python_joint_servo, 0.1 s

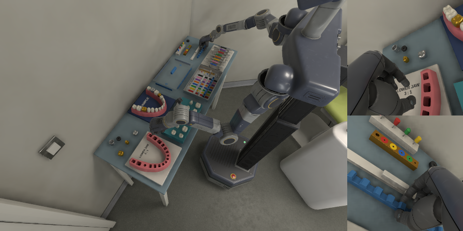R joints 59 71 -118 42 119 -22 -30, 580 -498 22, 1 0 -100, 100 -2 1, 4, tips 15 34 125, 16 61 125, 6 44 74, -9 41 65, -21 39 60. L joints 45 24 -13 101 15 -88 -12, 475 414 174, 0 0 -100, -97 -26 0, 8, tips 15 -31 124, 15 -63 125, 6 -44 75, -10 -40 66, -21 -39 60. Torso joints 709. Base. Camera 201 781 1025, 25 -48 -84, -89 -46 0
right.servo_j([1.028, 1.244, -2.054, 0.731, 2.076, -0.393, -0.530])
right.gripper.move(0.004)
right.move_thumb(0.015, 0.034, 0.125)
right.move_index(0.016, 0.061, 0.125)
right.move_middle(0.006, 0.044, 0.074)
right.move_ring(-0.009, 0.041, 0.065)
right.move_little(-0.021, 0.039, 0.060)
left.servo_j([0.783, 0.418, -0.231, 1.760, 0.260, -1.535, -0.206])
left.gripper.move(0.008)
left.move_thumb(0.015, -0.031, 0.124)
left.move_index(0.015, -0.063, 0.125)
left.move_middle(0.006, -0.044, 0.075)
left.move_ring(-0.010, -0.040, 0.066)
left.move_little(-0.021, -0.039, 0.060)
torso.move(0.709)
base.move(0.000, 0.000, 0.000)

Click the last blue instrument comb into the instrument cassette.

right.servo_j([1.028, 1.244, -2.054, 0.731, 2.076, -0.392, -0.529])
right.gripper.move(0.000)
right.move_thumb(0.015, 0.038, 0.124)
right.move_index(0.016, 0.056, 0.124)
right.move_middle(0.006, 0.044, 0.073)
right.move_ring(-0.010, 0.040, 0.065)
right.move_little(-0.022, 0.039, 0.060)
left.move_thumb(0.015, -0.030, 0.125)
left.move_index(0.015, -0.064, 0.126)
